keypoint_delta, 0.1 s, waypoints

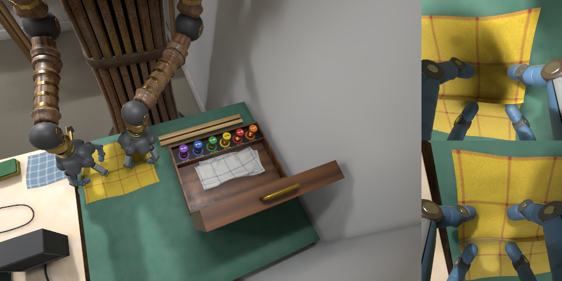R -385 899 351, 12 99 5, 91 -9 -39, 70, tips 0 -45 179, 45 0 179, 0 45 179, -48 2 178. L -219 898 418, -12 99 -5, 38 9 92, 71, tips 0 45 179, 47 0 179, 0 -45 179, -48 -2 179. Camera 922, 8 87 49, 100 -9 0

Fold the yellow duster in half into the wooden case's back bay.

R494502503514500496493500503t500505500i494500500m500494500r505498500 L502502507496501486504501508t500495500i492500500m500506500r507502500
